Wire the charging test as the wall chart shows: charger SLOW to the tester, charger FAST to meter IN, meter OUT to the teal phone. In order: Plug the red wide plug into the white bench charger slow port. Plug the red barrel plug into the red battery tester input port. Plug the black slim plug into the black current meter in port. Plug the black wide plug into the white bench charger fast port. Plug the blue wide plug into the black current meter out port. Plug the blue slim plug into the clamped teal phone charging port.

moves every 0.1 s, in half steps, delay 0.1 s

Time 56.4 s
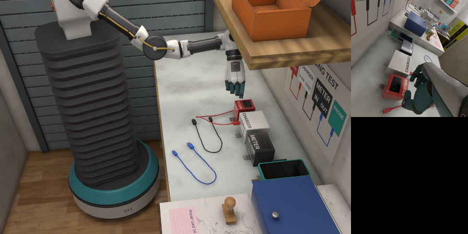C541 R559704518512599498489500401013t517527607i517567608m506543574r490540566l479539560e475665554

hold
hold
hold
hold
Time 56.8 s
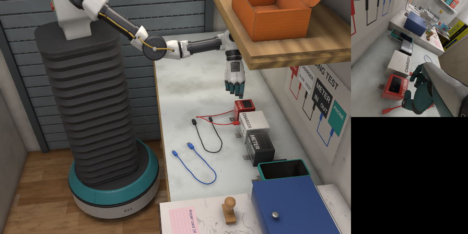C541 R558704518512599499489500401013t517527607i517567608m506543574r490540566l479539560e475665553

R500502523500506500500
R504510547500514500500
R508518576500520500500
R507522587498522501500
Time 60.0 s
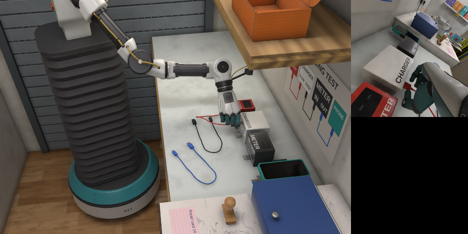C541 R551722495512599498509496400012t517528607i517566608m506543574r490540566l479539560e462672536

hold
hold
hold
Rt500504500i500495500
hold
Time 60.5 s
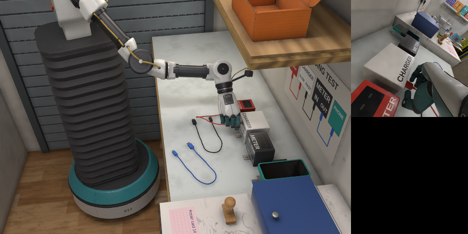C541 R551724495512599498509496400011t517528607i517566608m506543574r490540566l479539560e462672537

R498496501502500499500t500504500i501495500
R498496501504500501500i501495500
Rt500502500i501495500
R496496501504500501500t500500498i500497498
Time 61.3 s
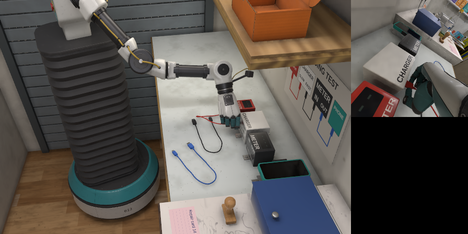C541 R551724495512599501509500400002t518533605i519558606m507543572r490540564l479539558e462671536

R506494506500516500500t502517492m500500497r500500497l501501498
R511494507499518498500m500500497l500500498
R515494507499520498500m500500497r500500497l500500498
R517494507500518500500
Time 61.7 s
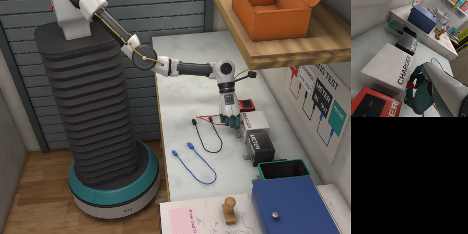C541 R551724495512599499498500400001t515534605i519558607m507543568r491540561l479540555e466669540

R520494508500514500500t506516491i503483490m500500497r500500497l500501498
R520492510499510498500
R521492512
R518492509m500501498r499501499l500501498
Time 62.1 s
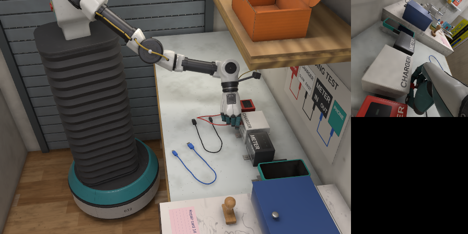C541 R553724495512599498489500401001t513535605i518559607m507543565r491540558l479540553e473665545

hold
R515492507
Rt506515492m500501499r500502499
hold
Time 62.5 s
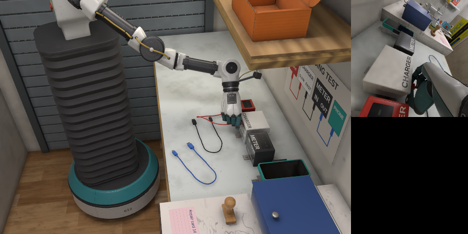C541 R553724495512599498488499401001t513535605i518559607m507544563r490541557l478541551e474663546

hold
R508492506500492500500t504508496i502491495
R505492507500484500500t501500500i500499500r500499500
R502492506500480500500t501498500i500502500
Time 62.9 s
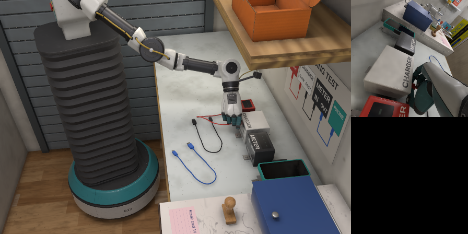C541 R553724495512599498491499400002t512535605i518559608m507545563r490542556l478541551e474664546

R499492504502482499500t501495502i500502500
R494488502500488500500i500501499
R491482503500492500500t500499500
R488474502
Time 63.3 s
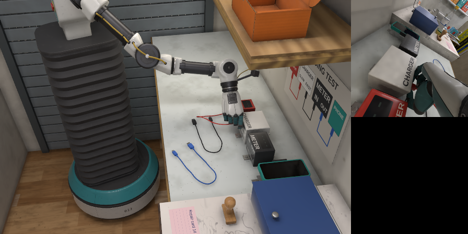C541 R554723496513599500501499400008t513531607i518563608m507545563r490541556l478541551e469668542

R487470500i500499499
R485466499
R484464502t502500500i500501500m500499504r500499502l500499501
R479468514501496502500t503499500m500499506r500499506l500499503
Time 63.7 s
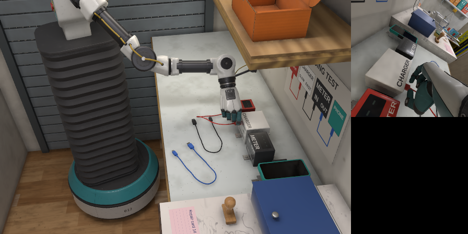C541 R552718496513599500502500400007t513532606i518562607m507545563r490541556l478541551e465669538

R475472532499490503500t504499500m500500506l500499503
R471484561499480503500t503499501m500500506l501499506
R471496587499472503500m500499505r500500502
R474506600500468500500m500499504r500500502l500500503
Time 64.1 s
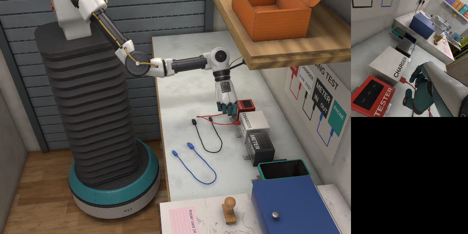C541 R547714503511599500511499401008t517531606i518564608m507544571r490540562l479540556e459673534

R481510596502468499500r500500502l500500502
R489512576502472499500r500500502
R495514553502480499500m500500501r500500502
R499508526501488497500
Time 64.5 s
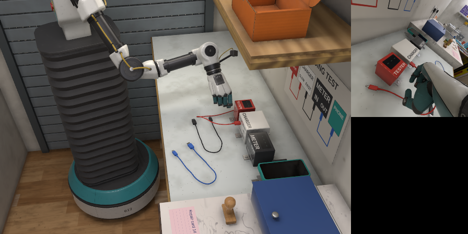C541 R544716520511599503531499405008t517530607i518564608m507543574r490540565l479539559e451680537

hold
hold
hold
hold
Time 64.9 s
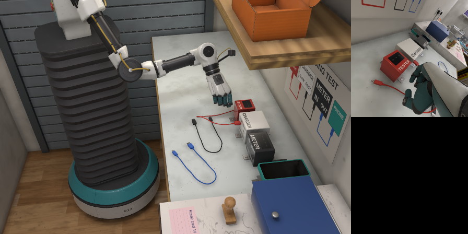C541 R544718522512599504534499406008t517530607i518564608m507543574r490540566l479539559e450681537

R499496503
R501496502
hold
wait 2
R497520503501506502500
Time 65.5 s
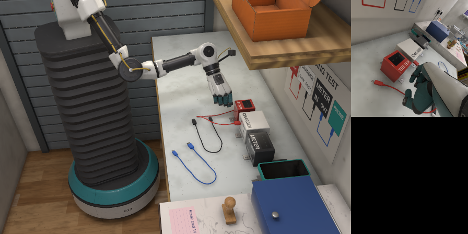C541 R545718522512599504534499406008t517530607i518564608m507543574r490540566l479539559e450681538

R498544505501512502500
R498558505
R497554503
R497542503
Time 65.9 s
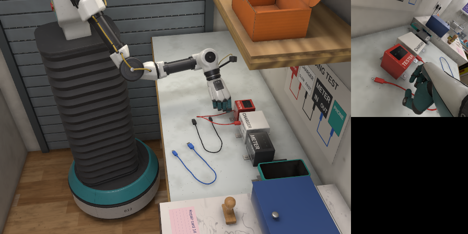C541 R545726523511599503529500404008t517530607i518564608m507543574r490540566l479539559e451682542

R496530501
R498518501
R498512501
R499506503
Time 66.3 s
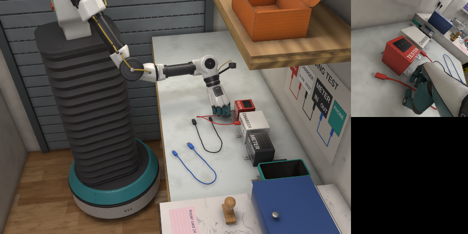C541 R544732522511599503529500404008t517530607i518564608m507543574r490540566l479539559e450683544

R499502503
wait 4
R498498501
R498500501t501499500
hold
hold
Rt500504500i500495500
hold
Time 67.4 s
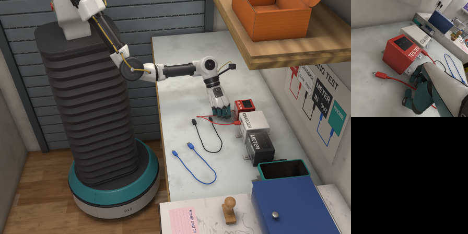C541 R545733523511599503529500404008t518530606i518564607m507543574r490540566l479539559e450683544

Rt500504500
Rt500503500i501496500
Ri501496500
Ri501496501
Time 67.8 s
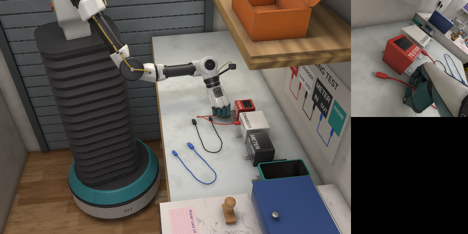C541 R545733523511599503529500404001t518534606i518559607m507543574r490540566l479539559e450683544

Rt500502501i500496501
Rt500503500i500496500
Rt500503500i500495500
Rt500503500
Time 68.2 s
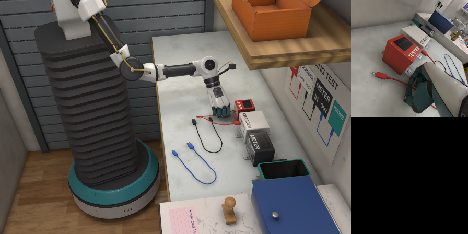C541 R545733522511599503529500404000t518537606i519554608m507543574r490540566l479539559e450683544

Rt500504500i501496499
Ri501495499
Rt500500499i500499499
Rt501507496i501493495m500500499r500500499l500500499
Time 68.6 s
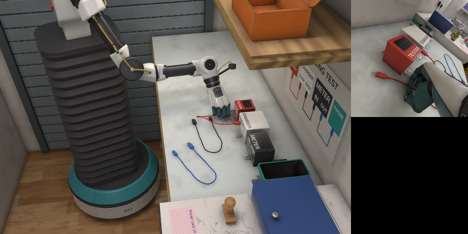C541 R545733523511599503529500404000t518538607i520551608m507543574r490540566l479539559e450683544

Rt502514491i503487490m500500497r500500497l500500497
Rt503519488i504483487l501500497
Rt502517490i503485489m500500497r500500497
Rm500500497r500500497l501501498
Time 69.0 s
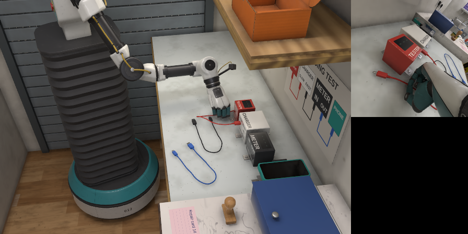C541 R545734522511599503529500404000t518540605i520549606m507543572r490540563l479539557e450683544

Rt502516490i503485489m500500497l500500498
Rm500500497r500500497l500500498
Rm500500497r500500497l500500498
Rm500500497l500501498
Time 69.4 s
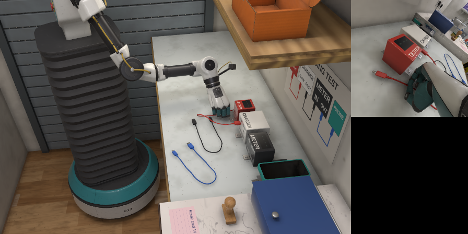C541 R544734523511599503529500404000t517541605i520549606m507543568r490540560l479540554e450684544

R494496502m500500497r500501498l500501498
R479494505500504500500m500500497
R461492510500506500500t503517490m500501498r499501499l500501499
R450490514500508500500r499501499l500501499
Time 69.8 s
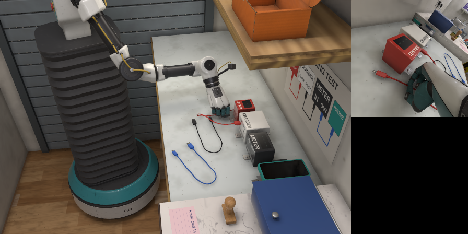C541 R543734523511599503528500404000t517541605i520549606m507544564r491541557l479541552e449684544

R446490515500508500500t502513493i502488492m500501499
R446490515500508500500t502513492r500501499
R448492514500508500500t503515491i503486490r500501499
R450492514500508500500t503517489i503484488r500502499
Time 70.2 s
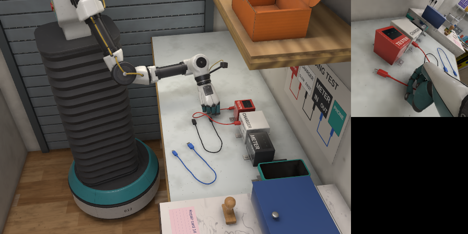C541 R534732525512599503523500403000t517541605i520549607m507545563r490542556l478542551e441687541

R452492515500506500500t503515490i503486489
R467492509501504502500t502512493i502489492
Rt501508496i501492495m500501499l500500499
hold
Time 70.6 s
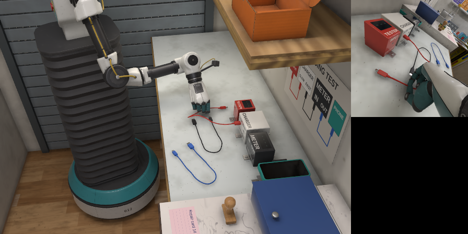C541 R525731528512599502519500402000t517541605i520549607m507545563r490543556l478542551e434688539

R501498502
Ri501492495m500500501
Rl500500501
hold
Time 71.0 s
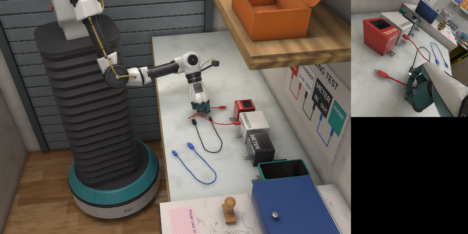C541 R525731528511599502519500402000t517540606i520549607m507546562r490544556l478542550e434688539

hold
hold
R499502503
R499504503t501505497i501497497m500499501r500499501l501499501
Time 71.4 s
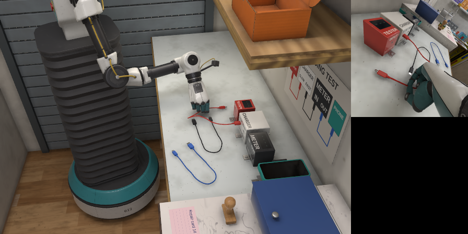C541 R525731528511599502519500402000t517540606i520549607m507546563r490544556l478542551e435688539

R499506503t501496500i499507499m500497504r500496504l501499504
Rt501490500i498516501m499499509r500497508l501499505
R498500501t500486502i497517501m500498508r500499505l501498507
Rt500488502i498513501m500500504r500500503
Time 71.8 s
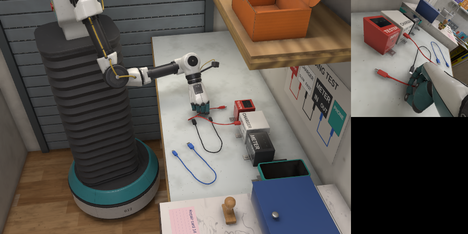C541 R525733528511599502519500402000t517537606i519556607m507543567r490540560l478541554e434689539

R500494500t500495500i500504500m500500502r500500502
R501488502m500501503r500500502
R508472504i500499500r500500502
R517458507r500500502
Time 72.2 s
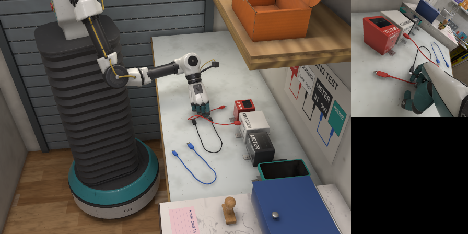C541 R525732528511599503519500402014t517526607i518568608m506543573r490540564l479539559e434688539

R542450511
R564456518
R576470522500498500500
R567490523
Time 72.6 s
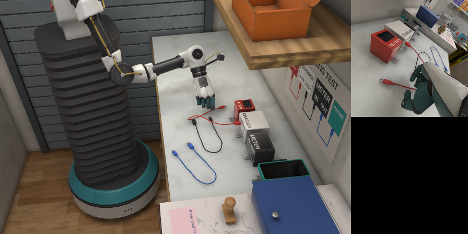C541 R532724529511599503519500402014t518527606i517567608m507544574r490540566l479539559e442687542

R544516516
R520530508
R503526503
R498508501
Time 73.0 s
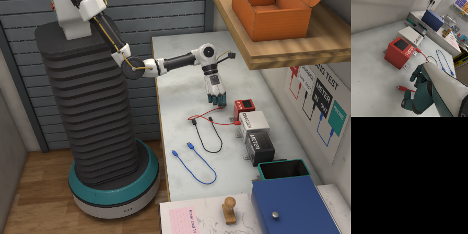C541 R542727532511599503520501402014t518527606i517567608m507544574r490540566l479539559e451685550

hold
hold
hold
R501504502499476498500
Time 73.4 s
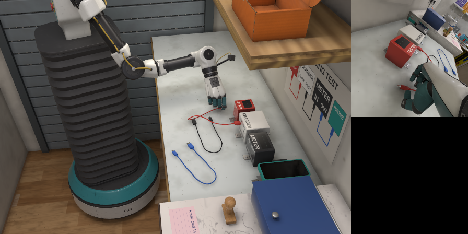C541 R542728532511599503520500402014t518527606i517567608m507544574r490540566l479539559e450685550

R503514501497454499500t500503499i501497499m500500499r500500499
R500522500497460499500t500501500i500499500m499500500r500500501
R498520501499480498500t500503499i501497499m500500499r500500499
R499516503t500499500i499500500m500500501r500500501
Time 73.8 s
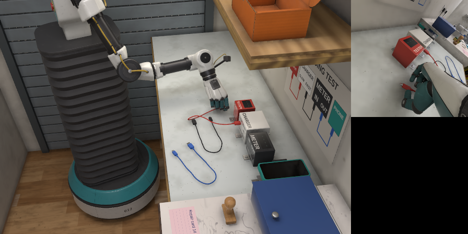C541 R542731532511599504539499408011t518528606i518566607m506544574r490540566l479539559e446686547

R499512503t500502499i500497499m500500499r500500499
Rt500499501i500501501m500500501r500500501
Rt500500501
Rm500500501
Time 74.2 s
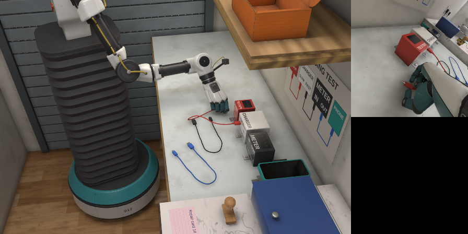C541 R543734532511599504541499409009t518529605i518564607m506543574r490540566l479539559e445687547

Rt500499501
Ri499501500
Rt500504500i500495500
hold
R496500501
Rt500503500i501495500
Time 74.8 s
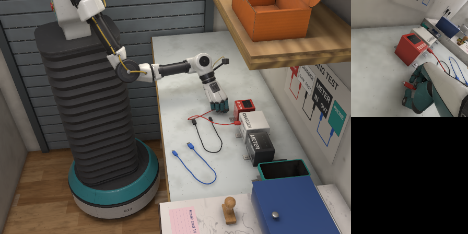C541 R542733532511599504541499409006t518531606i518562608m506543574r490540566l479539559e445687547

Ri501495500
Rt499498500
Rt500500499i500498499r500500499
R499500503t501508496i501492495m500500497r500500497l500501498
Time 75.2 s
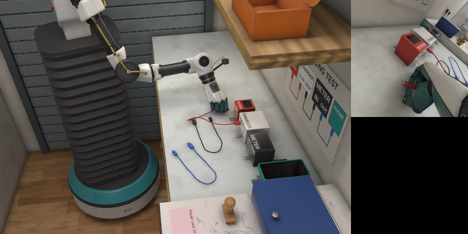C541 R542733532512599504541499409002t518533606i519558608m506543574r490540566l479539559e445687547

Rt502516492i502487492l501500497
Rt502516492i503486492m500500497r500500497l501500497
Rt502516492i503485491m500500497r500500497l501500498
Rt502516492m500500497r500500497l500500498
